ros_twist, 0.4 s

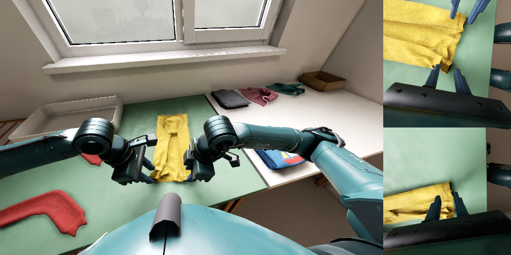R 316 -34 41, 9 31 -95, -100 6 -8, 30. L 329 94 43, 4 -32 -95, -100 6 -6, 34. Base. Head -8 43. Camera 111 -12 436, 73 -10 -68, -14 -99 0

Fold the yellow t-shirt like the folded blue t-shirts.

right_twist: {linear: {x: -0.001, y: -0.003, z: -0.021}, angular: {x: 0.00, y: 0.00, z: 0.00}}
right_gripper: {position: 0.030}
left_twist: {linear: {x: 0.000, y: -0.003, z: -0.022}, angular: {x: 0.01, y: 0.00, z: 0.00}}
left_gripper: {position: 0.034}
cmd_vel: {linear: {x: 0.000, y: 0.000}, angular: {z: 0.000}}
head: {pan: 0.00, tilt: 0.00}
